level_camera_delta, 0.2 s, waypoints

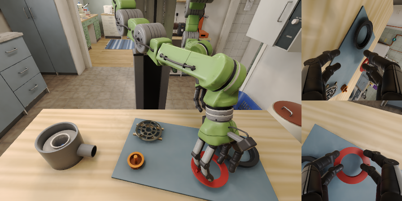R 192 370 183, 12 92 -37, -95 0 -32, 53, tips 18 -34 147, 18 34 147, -18 29 146, -18 -29 146. L 259 366 431, 12 69 -72, 36 -70 -61, 52, tips 19 34 146, 18 -34 146, -18 -35 146, -18 34 146. Base. Camera 468, 2 61 79, 100 -3 0

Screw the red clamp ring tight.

R493491501500501500501t500500500m500530500r500470500 L493500498500501500501t500500500i500500500m500500500r500501500 B500500500
